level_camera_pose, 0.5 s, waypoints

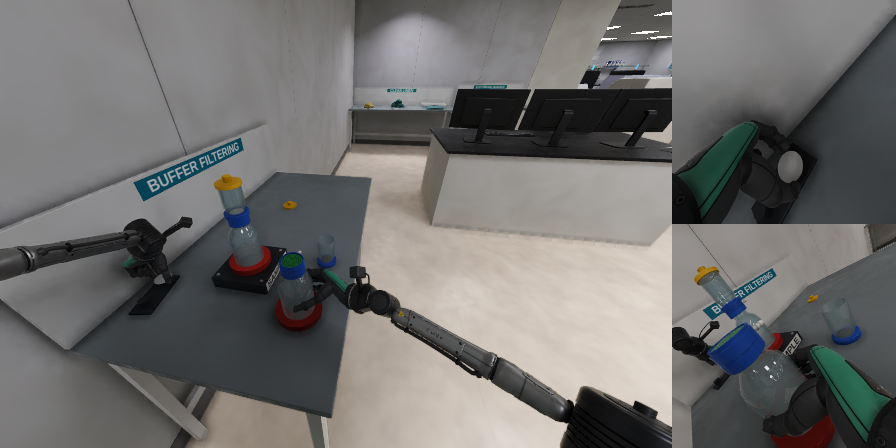R -101 460 382, -93 34 -13, -14 0 99, 78, tips 15 1 124, 21 93 125, 4 94 125, -13 94 122, -27 89 109. L -531 495 475, -1 100 -1, 89 1 -45, 48, tips 15 -16 124, 24 -78 125, 6 -79 125, -10 -40 66, -21 -39 59. Base. Camera 533, -1 55 83, 100 1 0
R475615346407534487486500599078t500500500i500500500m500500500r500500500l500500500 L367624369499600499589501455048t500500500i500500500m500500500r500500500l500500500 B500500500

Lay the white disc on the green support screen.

R475615346407534487486500599063t501529498i499483501m500491500r500496500l500502500 L367624369499600499590501455041t500498500i500503500m500504500r500500499l500499499
